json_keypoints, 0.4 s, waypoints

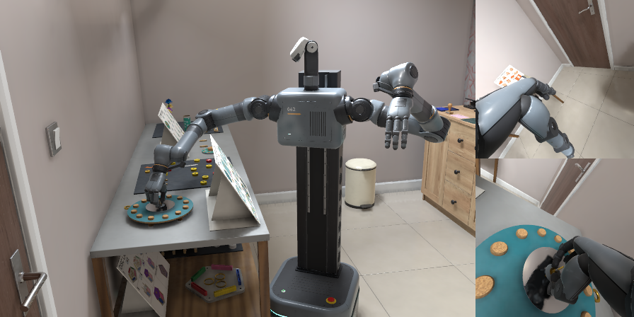R 542 -515 33, 0 -1 -100, 100 5 0, 3, tips 17 32 108, 25 58 109, 6 45 65, -13 42 59. L 477 374 349, 0 0 -100, -100 0 0, 96, tips 17 13 122, 29 -106 123, 6 -107 125, -18 -107 121. Base. Camera 1896 460 736, -87 -39 -30, -39 92 -5
{"right": {"points": [542.6, -514.0, 153.1, 530.9, -515.6, 33.2, 553.8, -514.4, 33.1], "thumb": [17.2, 32.0, 107.7], "index": [24.9, 58.1, 108.9], "middle": [5.6, 44.9, 65.5], "ring": [-13.4, 41.9, 58.5]}, "left": {"points": [476.8, 374.5, 469.3, 418.7, 374.5, 349.3, 534.7, 374.5, 349.3], "thumb": [16.8, 12.6, 122.0], "index": [29.1, -106.0, 123.5], "middle": [5.6, -106.9, 124.6], "ring": [-18.0, -107.0, 121.0]}, "base": [0.0, 0.0, 0.000]}

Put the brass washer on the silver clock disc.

{"right": {"points": [542.6, -514.0, 153.1, 527.1, -515.8, 33.1, 557.5, -514.2, 33.0], "thumb": [17.2, 25.5, 107.6], "index": [26.0, 65.7, 109.1], "middle": [5.6, 43.9, 68.4], "ring": [-13.4, 40.9, 61.5]}, "left": {"points": [476.7, 374.4, 469.4, 418.7, 374.4, 349.4, 534.7, 374.4, 349.3]}, "base": [-0.1, 0.0, 0.000]}
